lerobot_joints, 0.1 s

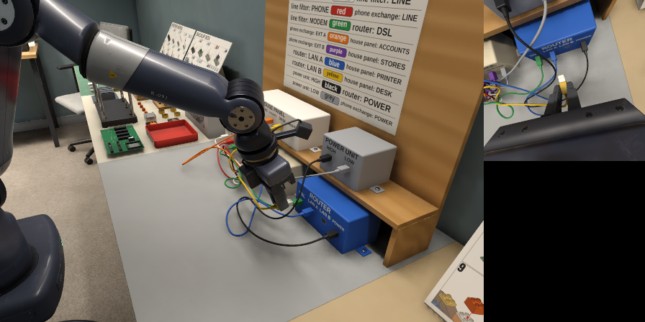R joints 23 36 74 11 50 -29, 600 -194 107, 37 0 -93, 1 -100 0, 13. Torso joints 372. Base. Camera 299 -643 486, 39 79 -48, 90 -44 1
{"j1.pos": 23.1, "j2.pos": 36.2, "j3.pos": 74.0, "j4.pos": 11.3, "j5.pos": 50.0, "j6.pos": -29.4, "grip.pos": 12, "t1.pos": 372.4, "forward.pos": 0.0, "left.pos": 0.0, "turn_left.pos": 0.0}

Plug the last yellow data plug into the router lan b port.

{"j1.pos": 24.1, "j2.pos": 38.3, "j3.pos": 73.1, "j4.pos": 11.8, "j5.pos": 49.0, "j6.pos": -30.9, "grip.pos": 0, "t1.pos": 372.4, "forward.pos": -0.1, "left.pos": 0.0, "turn_left.pos": 0.0}
